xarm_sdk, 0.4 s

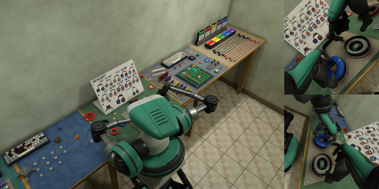R 359 -306 68, 0 1 -100, 50 87 1, 38, tips 16 9 118, 15 83 115, 6 43 74, -10 40 66, -21 40 59. L 348 -177 29, 4 -4 -100, -96 26 -5, 29, tips 15 -17 106, 16 -78 108, 6 -45 63, -10 -43 56, -22 -42 51. Base. Camera -499 591 1426, 53 -49 -70, -68 -73 0
right.set_servo_cartesian([358.7, -305.5, 67.9, 179.4, -0.5, 150.0])
right.set_gripper_position(341)
right.move_thumb(15.5, 9.5, 117.8)
right.move_index(15.3, 82.5, 114.6)
right.move_middle(6.4, 43.4, 74.4)
right.move_ring(-9.7, 40.0, 65.8)
right.move_little(-21.5, 39.6, 59.0)
left.set_servo_cartesian([348.2, -177.4, 28.5, -177.2, -1.7, -105.1])
left.set_gripper_position(258)
left.move_thumb(14.8, -17.5, 106.5)
left.move_index(16.3, -78.4, 107.6)
left.move_middle(6.2, -44.9, 62.8)
left.move_ring(-10.0, -42.6, 56.0)
left.move_little(-22.0, -42.1, 50.9)
base.move(0.0, 0.0, 0.0)

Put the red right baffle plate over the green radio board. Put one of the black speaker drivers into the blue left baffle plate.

right.set_servo_cartesian([358.6, -305.3, 67.6, 179.4, -0.5, 149.9])
right.set_gripper_position(290)
right.move_thumb(15.4, 14.7, 110.2)
right.move_index(15.3, 78.4, 110.4)
right.move_middle(5.4, 43.4, 74.3)
right.move_ring(-9.7, 39.9, 65.8)
right.move_little(-21.3, 39.6, 59.0)
left.set_servo_cartesian([356.2, -162.8, 50.5, -177.1, -1.8, -104.1])
left.move_thumb(15.2, -16.3, 106.4)
left.move_index(16.3, -77.3, 106.5)
left.move_middle(6.2, -43.4, 68.8)
left.move_ring(-10.0, -40.6, 60.6)
left.move_little(-21.5, -41.1, 54.9)
